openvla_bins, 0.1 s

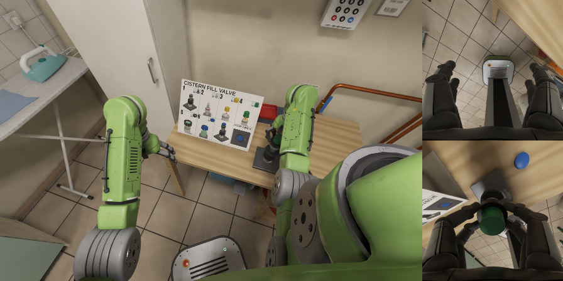R 293 2 787, 0 56 83, 70 59 -40, 38, tips 19 -28 145, 18 26 146, -18 25 146, -18 -27 146. L -207 75 642, 0 57 82, 96 -24 16, 126, tips 18 74 147, 18 -74 147, -18 -74 147, -18 74 147. Base. Camera 838, 0 -57 -82

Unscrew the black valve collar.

128 128 129 128 128 129 78 128 126 128 128 132 129 128 132 129 128 123 129 128 128 128 128 128 128 255 128 128 128 128 128 128 128 128 128 128 128 128 128 128 128
